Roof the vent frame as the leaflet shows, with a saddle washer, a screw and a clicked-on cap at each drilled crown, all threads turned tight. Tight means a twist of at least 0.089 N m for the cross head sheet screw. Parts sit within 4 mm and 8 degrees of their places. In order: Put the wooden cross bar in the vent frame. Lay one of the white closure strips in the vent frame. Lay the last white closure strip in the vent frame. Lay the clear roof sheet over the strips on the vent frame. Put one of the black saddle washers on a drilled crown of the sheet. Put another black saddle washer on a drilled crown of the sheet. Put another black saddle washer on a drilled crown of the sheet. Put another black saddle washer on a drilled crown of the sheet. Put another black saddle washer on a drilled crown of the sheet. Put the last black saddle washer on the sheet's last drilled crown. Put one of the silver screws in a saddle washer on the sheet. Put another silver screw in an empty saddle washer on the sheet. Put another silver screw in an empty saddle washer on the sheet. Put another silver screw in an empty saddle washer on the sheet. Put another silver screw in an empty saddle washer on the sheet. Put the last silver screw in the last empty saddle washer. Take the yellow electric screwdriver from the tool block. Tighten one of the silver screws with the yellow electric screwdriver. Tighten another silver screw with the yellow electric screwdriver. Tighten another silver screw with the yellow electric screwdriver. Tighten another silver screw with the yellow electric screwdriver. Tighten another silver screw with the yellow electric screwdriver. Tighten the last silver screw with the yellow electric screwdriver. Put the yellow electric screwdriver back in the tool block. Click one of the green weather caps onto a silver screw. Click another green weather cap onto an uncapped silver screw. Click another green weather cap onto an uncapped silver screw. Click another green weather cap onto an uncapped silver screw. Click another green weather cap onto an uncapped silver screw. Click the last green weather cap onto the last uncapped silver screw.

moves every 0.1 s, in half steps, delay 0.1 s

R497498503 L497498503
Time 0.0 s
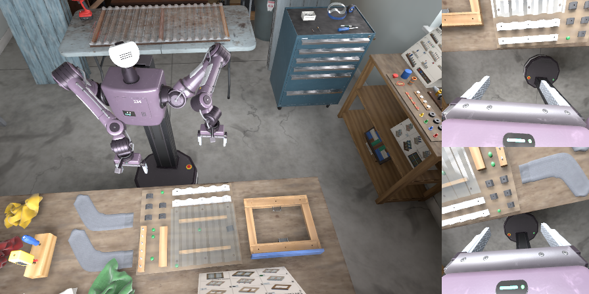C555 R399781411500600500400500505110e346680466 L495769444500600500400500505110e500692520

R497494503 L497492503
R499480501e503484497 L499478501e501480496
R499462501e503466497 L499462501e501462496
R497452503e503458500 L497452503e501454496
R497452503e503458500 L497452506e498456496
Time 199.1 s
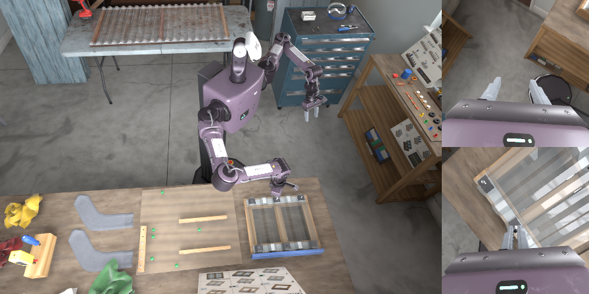C555 R584825399519598493457502410008e508730376 L645802518520593468413501450062e594727603

R499508501501500499500
R497508500
R496508499
hold
hold
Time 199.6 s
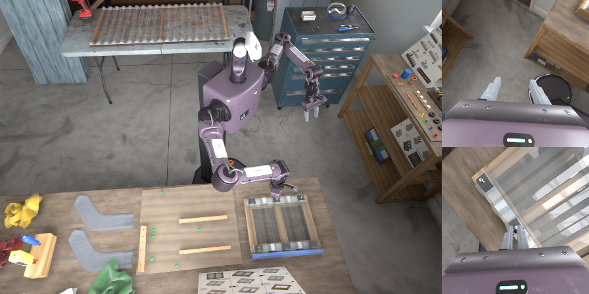C555 R584828400520598493457503410008e508731376 L645802518520593468413501450062e594727603

hold
R499502501
R499504501
R497506500
R497506500
R497504500
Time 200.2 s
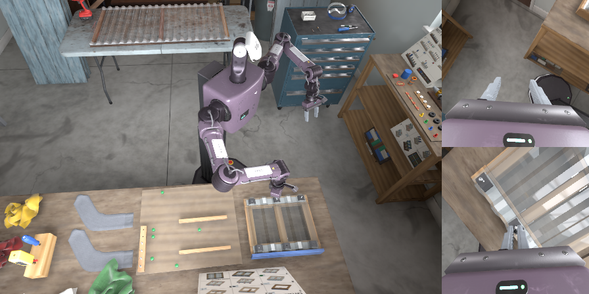C555 R584829400520598493457503410008e508732376 L645802518520593468413501450062e594727603

hold
hold
R497506500
R497514500
R497518500
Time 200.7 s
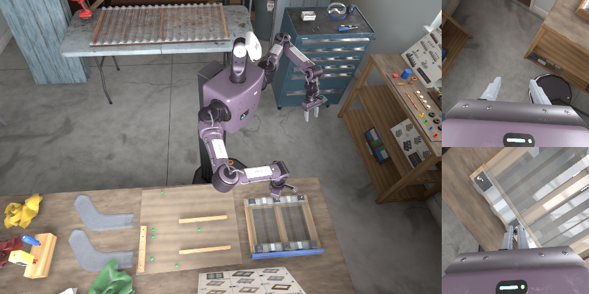C555 R585830400520598493457503410008e508732376 L645802518520593468413501450062e594727603

R497516500
R497514500
R497510500
hold
hold
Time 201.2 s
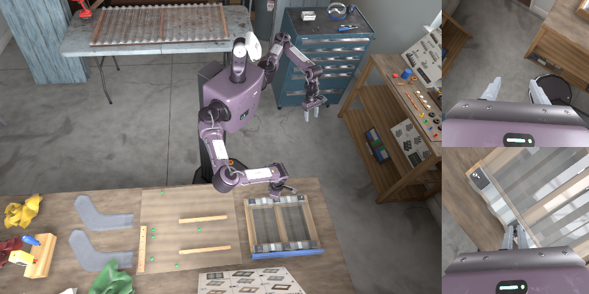C555 R584834400520598493457503410008e509735377 L645802518520593468413501450062e594727603

hold
R497504500500500500510
hold
hold
hold
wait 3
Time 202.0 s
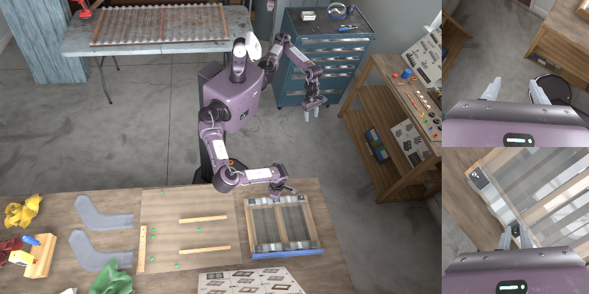C555 R585835400520598493457502410018e509735377 L645802518520593468413501450062e594727603

hold
hold
hold
R499486499
R494472497500500500503e499482499
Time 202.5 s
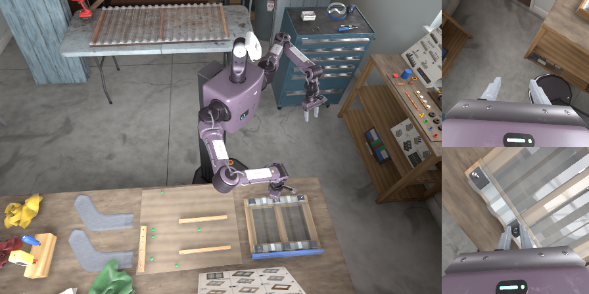C555 R584834400520598493457502410018e509735377 L645802518520593468413501450062e594727603

R473466491500502500500e479474494
R447468484500504500500e450480489
R421480476500506500500
R404492468500508500500
R398500466500508500500
